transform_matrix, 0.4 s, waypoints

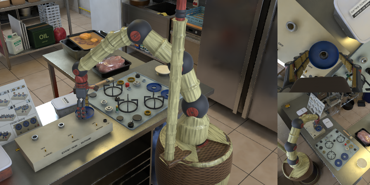R 535 366 981, 0 0 -100, 80 -60 0, 107. Camera -733 832 1960, 70 -46 -54, -55 -84 1
matrix: 0.604 0.797 0.004 0.535 0.797 -0.604 0.005 0.366 0.006 0.000 -1.000 0.981; gripper: 0.107

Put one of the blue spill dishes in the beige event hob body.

matrix: 0.604 0.797 0.004 0.535 0.797 -0.604 0.004 0.366 0.006 0.001 -1.000 0.973; gripper: 0.097
